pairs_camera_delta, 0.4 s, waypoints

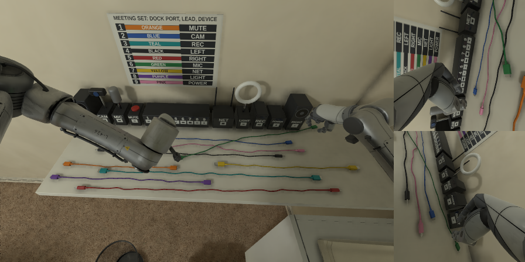R 479 -16 709, 24 42 87, -63 -61 48, 14, tips 15 30 134, 16 72 135, 7 48 80, -11 43 72. L -154 13 678, -58 32 75, -43 66 -62, 10, tips 15 -30 134, 17 -66 135, 7 -47 80, -11 -43 71. Base. Head 0 47. Camera 632, 0 -68 -73

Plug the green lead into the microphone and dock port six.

R: position x=+49 y=-2 z=+18 rotation rx=-4.5 ry=+5.8 rz=+11.4 grip=-1 thumb thumb_x=+0 thumb_y=+0 thumb_z=+0 index index_x=+0 index_y=+0 index_z=+0 middle middle_x=+0 middle_y=+0 middle_z=+0 ring ring_x=+0 ring_y=+0 ring_z=+0 | L: position x=+38 y=+14 z=+1 rotation rx=+0.3 ry=-12.2 rz=-12.7 grip=-10 thumb thumb_x=+1 thumb_y=-8 thumb_z=-2 index index_x=+0 index_y=+3 index_z=-1 middle middle_x=+0 middle_y=+0 middle_z=-1 ring ring_x=+0 ring_y=+0 ring_z=-1 | base forward=+0 left=+0 turn_left=+0.0 | head pan=-0.1 tilt=+0.0
